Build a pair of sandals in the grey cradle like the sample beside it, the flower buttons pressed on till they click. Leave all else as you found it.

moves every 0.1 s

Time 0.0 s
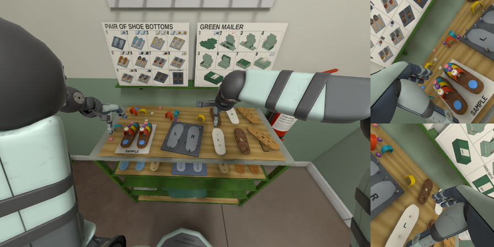C544 R534593352501600500517500599081t513490603i518589604m503590605r489590602e566526272 L431594342500600499483499402081t513510603i518411604m503411605r489410602e463514273 E511544

R501499499 L501499499
B502499504
B506495514
R500500499 B513490527
L501500500 B520485541
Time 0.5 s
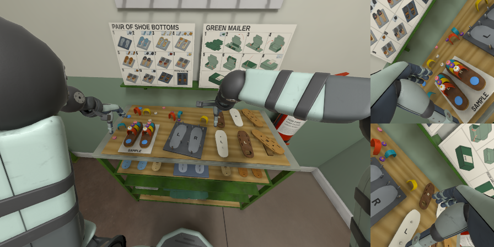C544 R534592352501600500517500599081t513490603i518589604m503590605r489590602e567526272 L432594342501600499483499402081t513510603i518411604m503411605r489410602e464514274 E511544

B526482553
B531479563
B534477569
B537475574
B538474576
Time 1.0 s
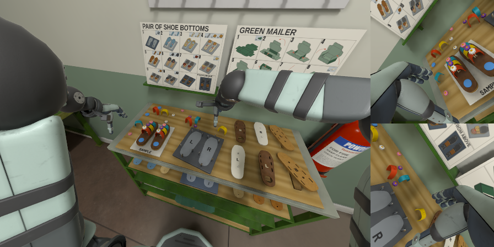C544 R534593352501600500517500599081t513490603i518589604m503590605r489590602e566526269 L431594342501600499483499402081t513510603i518411604m503411605r489410602e462514273 E511544

B537475576
B534477571
B532478565
B528481557
B522485546
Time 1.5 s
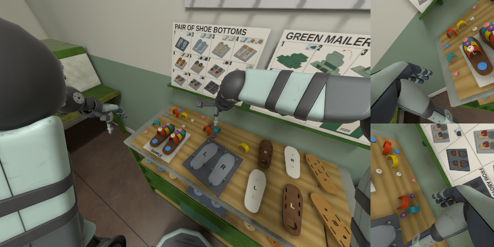C544 R533593352500600500517500599081t513490603i518589604m503590605r489590602e566526270 L431594341500600499483499402081t513510603i518411604m503411605r489410602e462514272 E511544

B516489533
B509493519
hold
hold
hold
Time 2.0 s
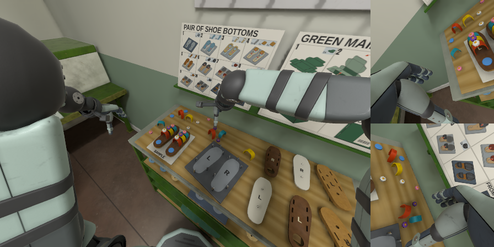C544 R533592352501600500517500599081t513490603i518589604m503590605r489590602e566526272 L431594341501600499483499402081t513510603i518411604m503411605r489410602e463514273 E511544

hold
hold
hold
hold
hold
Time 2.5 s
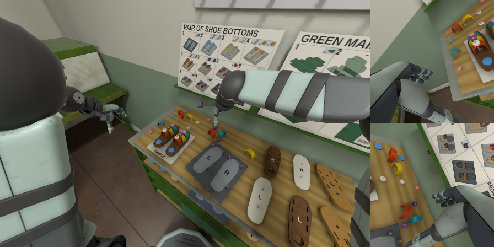C544 R534593352501600500517500599081t513490603i518589604m503590605r489590602e566526272 L431594342501600499483499402081t513510603i518411604m503411605r489410602e463514273 E511544

hold
hold
hold
E487501
E461504
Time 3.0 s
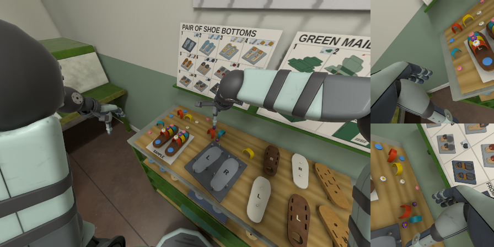C544 R531593353501600500515500599081t513490603i518589604m503590605r489590602e565526274 L429594340501600499485499401081t513510603i518411604m503411605r489410602e462514272 E509544

E426508
E394511
E372514
E366514
E374513
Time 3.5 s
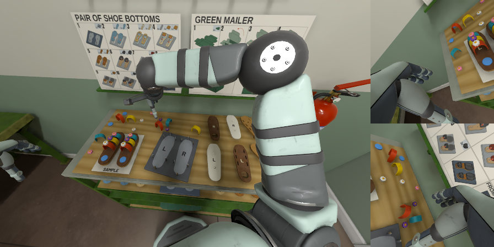C548 R458591349501600500458500591081t513490603i518589604m503590605r489590602e530524302 L380593282501600499542499409081t513510603i518411604m503411605r489410602e445513243 E476547

E398511
E434507
hold
hold
hold
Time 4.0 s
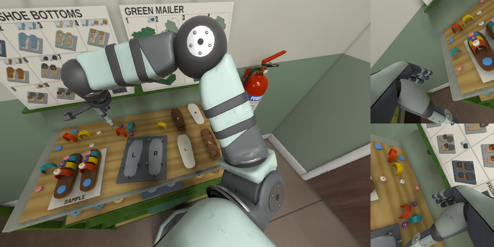C549 R425591331501600500433500575081t513490603i518589604m503590605r489590602e508524307 L370592245501600500566499425081t513510603i518411604m503411605r489410602e443512226 E459549

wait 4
Rm500497500
Ri498500500m500480498r500487501
Ri496500500m501457483r500463494
Ri495500500m502452463r502447471
Rm501469462r502457456
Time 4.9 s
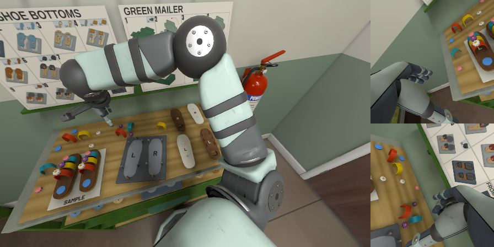C549 R425591331501600500433500574067t513490603i514589604m504549590r489554596e508524307 L370592244501600500567499425081t513510603i518411604m503411605r489410602e443512226 E459549

Rm501488475r502481462
Rr501496481
Rm500499495r500499494
Rr500500496
R504495499
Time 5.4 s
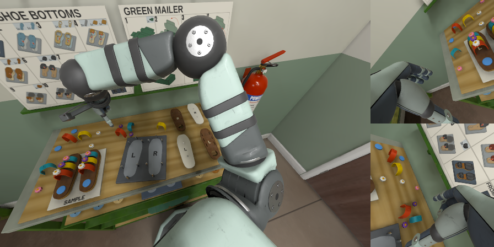C549 R425591331501600500433500574060t513489603i513587604m505537563r491533558e508524307 L370592244501600500566499425081t513510603i518411604m503411605r489410602e443512226 E459549

R508490499t500501500i500499500
R520497498500497500500t500504501i500498501r500500499
R534511497500492500500
R546523498500486500500
R552529498500480500500
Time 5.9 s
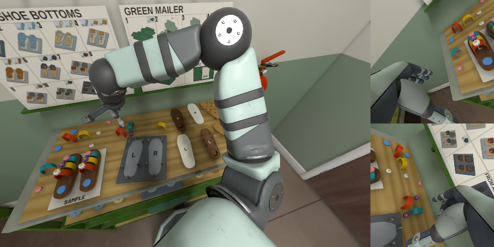C549 R438594330501600501425500567056t513493604i513585605m505537562r491534555e522522314 L370592244501600500566499425081t513510603i518411604m503411605r489410602e444512227 E459549

R554532496500476500500
R554533496500474500500
R554535498500473499500
R552536502500473499500e561543524
R551535507500473499500
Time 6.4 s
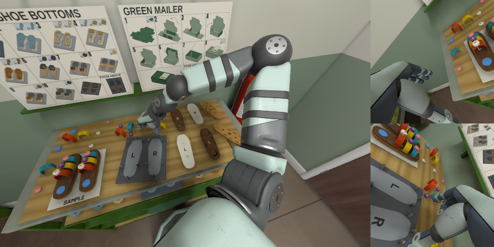C549 R465612330501600501403500526055t513493604i513585605m505537562r491534555e554537328 L370592244501600500566499425081t513510603i518411604m503411605r489410602e443512226 E459549

R551535509500473499500
R553533504500474500500
R554531495500476500500
R549527486500481500500e545553488
R543524480500486500500e538561485
